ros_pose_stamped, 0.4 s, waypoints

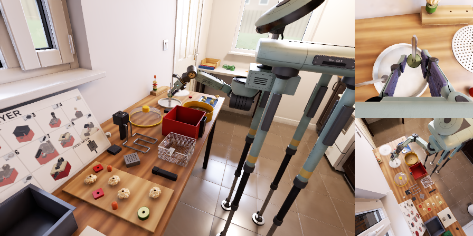R 725 -228 75, 62 -9 -78, -15 -99 0, 35. Base. Camera 248 925 546, 29 -83 -48, -93 -37 7
pose: {position: {x: 0.7252, y: -0.2280, z: 0.0752}, orientation: {x: 0.940, y: -0.070, z: 0.333, w: 0.025}}
gripper: {position: 0.0346}
base: {forward: 0.0000, left: 0.0000, turn_left: 0.000}

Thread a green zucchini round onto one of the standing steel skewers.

pose: {position: {x: 0.7251, y: -0.2282, z: 0.0758}, orientation: {x: 0.940, y: -0.070, z: 0.333, w: 0.025}}
gripper: {position: 0.0498}
base: {forward: -0.0002, left: 0.0002, turn_left: 0.000}
